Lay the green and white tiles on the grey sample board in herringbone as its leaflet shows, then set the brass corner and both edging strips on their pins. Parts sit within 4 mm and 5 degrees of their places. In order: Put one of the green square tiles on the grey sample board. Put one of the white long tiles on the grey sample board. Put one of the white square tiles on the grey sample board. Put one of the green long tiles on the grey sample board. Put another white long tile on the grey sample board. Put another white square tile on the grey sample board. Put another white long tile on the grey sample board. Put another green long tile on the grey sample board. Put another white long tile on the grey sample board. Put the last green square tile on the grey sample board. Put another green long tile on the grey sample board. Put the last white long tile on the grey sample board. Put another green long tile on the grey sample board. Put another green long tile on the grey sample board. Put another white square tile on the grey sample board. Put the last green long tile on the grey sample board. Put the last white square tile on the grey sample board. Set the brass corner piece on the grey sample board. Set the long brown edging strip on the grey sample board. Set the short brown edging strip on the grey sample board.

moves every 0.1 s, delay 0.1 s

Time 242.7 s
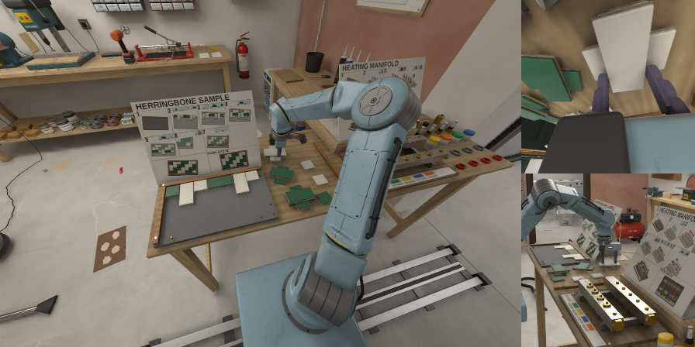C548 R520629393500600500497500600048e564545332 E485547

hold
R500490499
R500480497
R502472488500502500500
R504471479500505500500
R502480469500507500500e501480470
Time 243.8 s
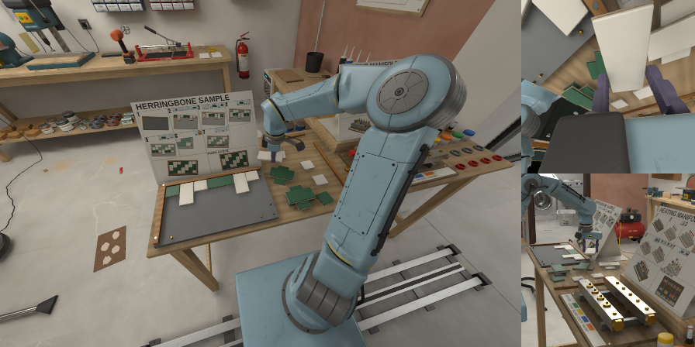C548 R510616370499600498522502598048e558531313 E485547

R447499470498520501500
R447499472498521502500
R447499473498522502500e475499503
R446499473498522502500e475501504
R446499472499522502500e473501503
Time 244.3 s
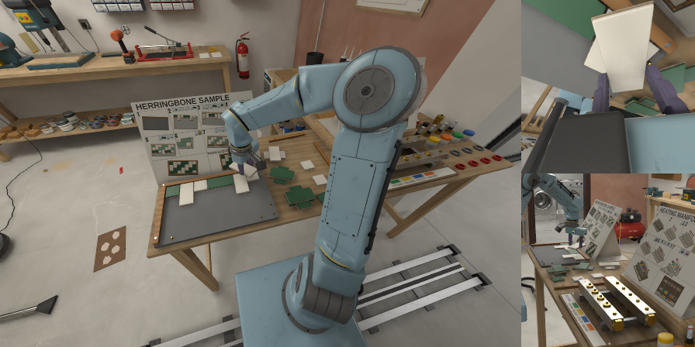C548 R481616354496600494558507582048e542528312 E485547

R445499472499522502500
R446499473499521502500
R446500473499521502500
R446500472499520502500
R446500473499518503500
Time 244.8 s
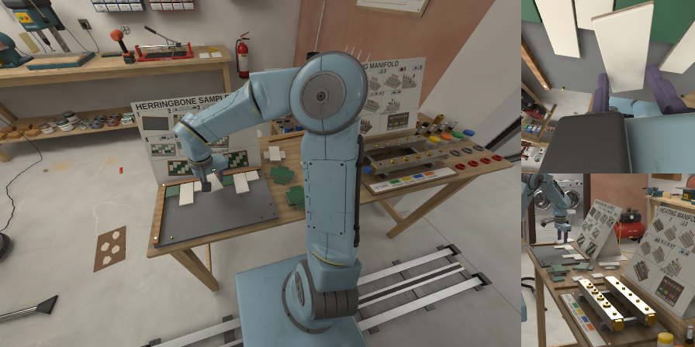C548 R451616338491599495585510552048e526529313 E485547

R446502473499517503500
R447506473499515502500
R453512477500512502500
R463517482500509501500e469514505
R478518489500505501500e479512506
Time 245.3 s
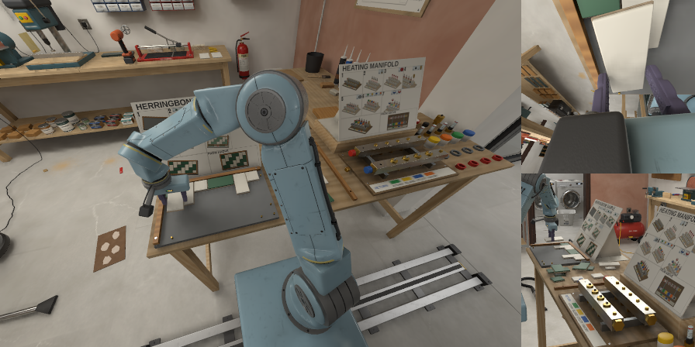C548 R424620325487599496595514527048e506534314 E485547

R490516495e488508505
R497509498
hold
hold
hold
hold
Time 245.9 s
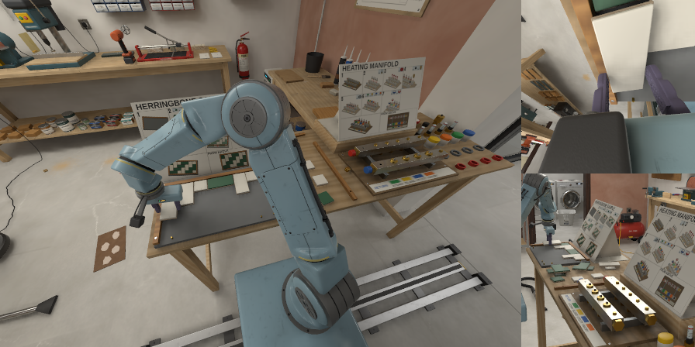C548 R419626322486599496596514524048e499538316 E485547

R500500499
R500500498
R500502498
R500504499
R500506500
R500506500
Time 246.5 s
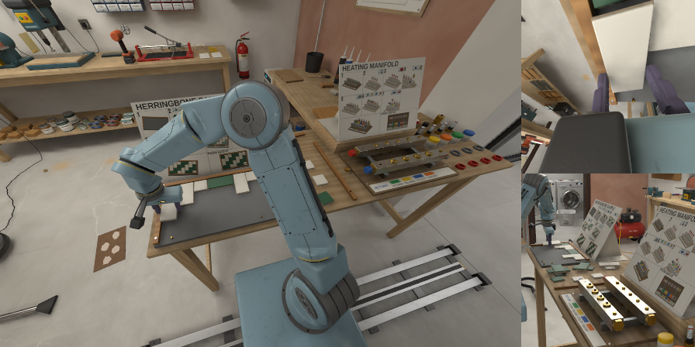C548 R419627322486599496596514525048e499538316 E485547

R500504502500500501500
R499503503
R499502502
R499502501
hold
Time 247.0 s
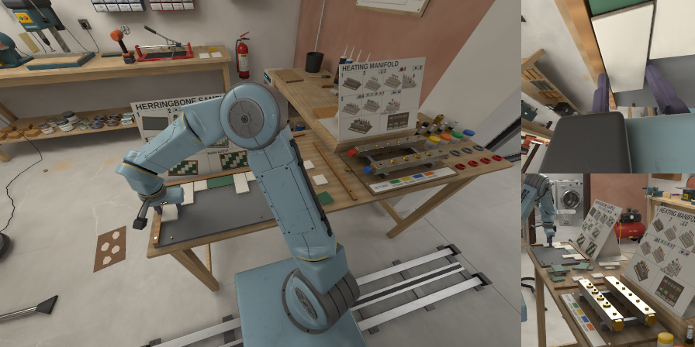C548 R419629322485599496596515525048e498539317 E485547

hold
R500501501500500500510
R500501501500500500507
hold
hold
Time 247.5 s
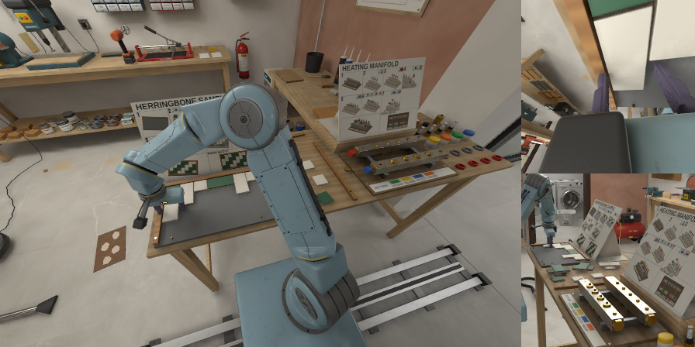C548 R419629323486599496596515524055e498540318 E485547

hold
hold
R503491500
R508481501
R522475504500504500500
R537476508500509499503
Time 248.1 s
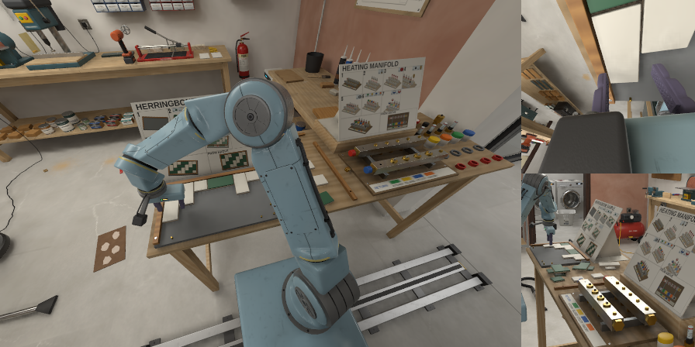C548 R422624323485599496596515524055e501538316 E485547

R549482511500514499500
R556489512500518498500
R560494513500522497500
R561497513500525497500
R562499514500528497500
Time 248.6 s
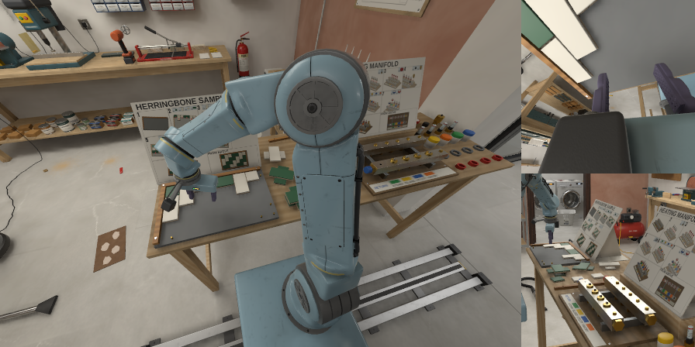C548 R450617329488599501599512491058e519525302 E485547

R560499513499529497500
R561499513499530497500
R561499513499530498500
R561499513498530498500
R562500513498530497500
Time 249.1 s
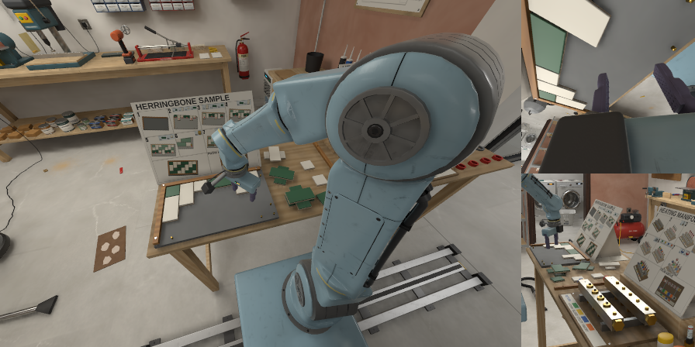C548 R484616336494600504580507440058e530520284 E485547

R561500512498528497500
R561500512498527498500
R560502513498525499500
R558504512498522499500
R553508511498517499500
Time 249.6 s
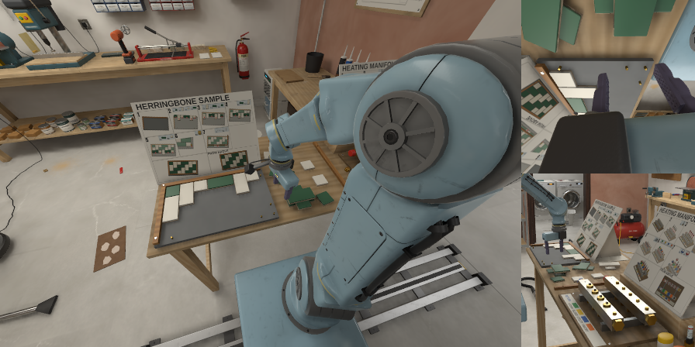C548 R517616343498600502540502409058e534519277 E485547

R545512510498513499500
R529514507499508499500
R515514504
R506509502
hold
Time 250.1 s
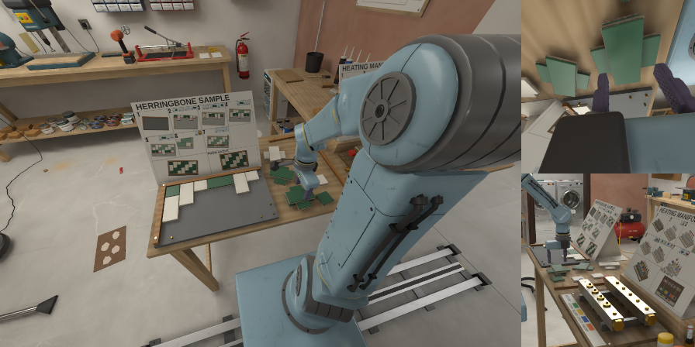C548 R534623347500600500524500403058e538519283 E485547

hold
hold
hold
R499506499
R499512499
R499512500
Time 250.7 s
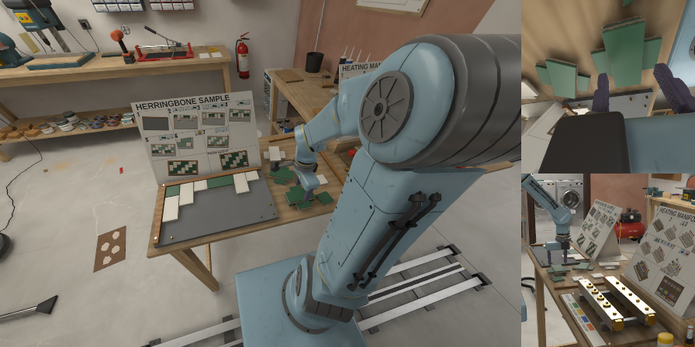C548 R534624347500600500525500403058e538520284 E485547

R500509500
R500508500
R500505500
R500502500
hold
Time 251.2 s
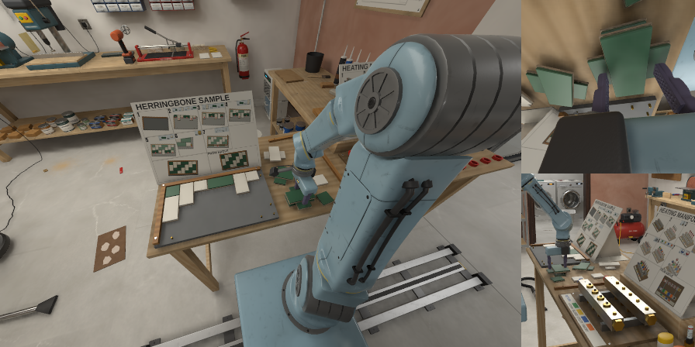C548 R534629347500600500525500403058e539520288 E485547

hold
R500500500500500499483
hold
hold
hold
hold
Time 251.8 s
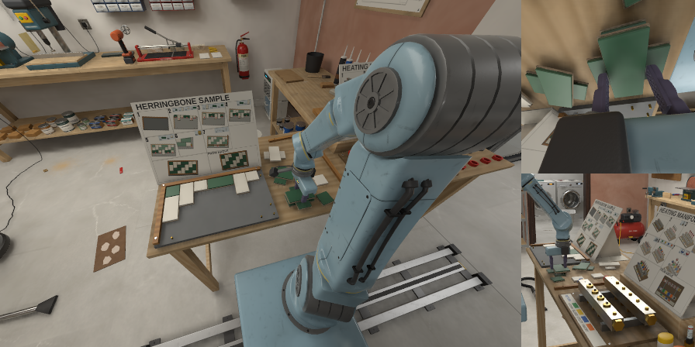C548 R534629347501600500525500403048e539520288 E485547

hold
hold
R500500500500500500490
hold
hold
hold
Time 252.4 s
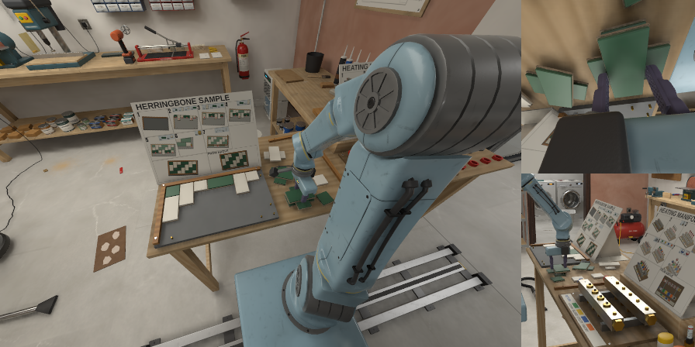C548 R534629347501600500525500403048e539520288 E485547

hold
R496490500
R490480500
R474475500
R457476500501500501500
R444482500
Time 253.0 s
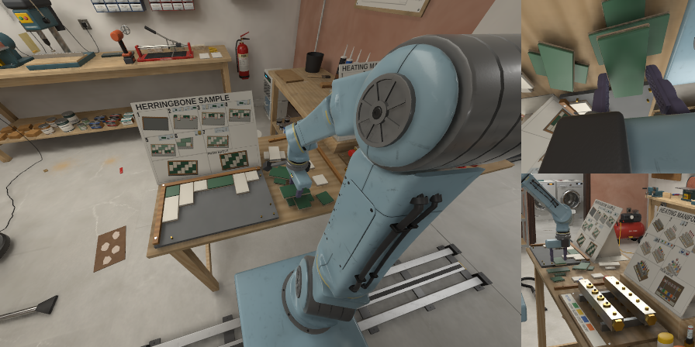C548 R526621347501600500525500403048e537519283 E485547

R438490500502500501500
R436496502502500501500
R434498500502500501500e492504522
R435500500502500501500e491506527
R435501501503500501500
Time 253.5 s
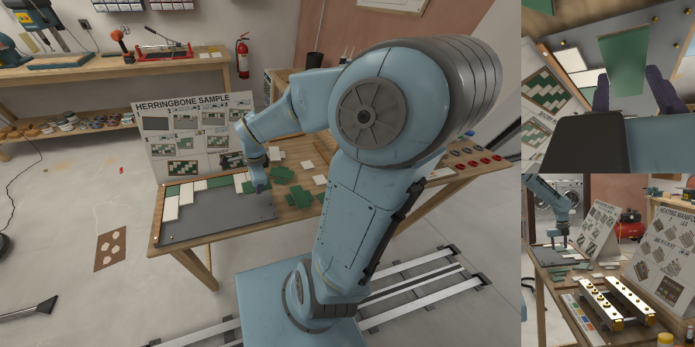C548 R492616347500600504524504403048e532520287 E485547

R434503501
R436507501502499501500
R441513500502499502500
R450518500
R468519501501500501500
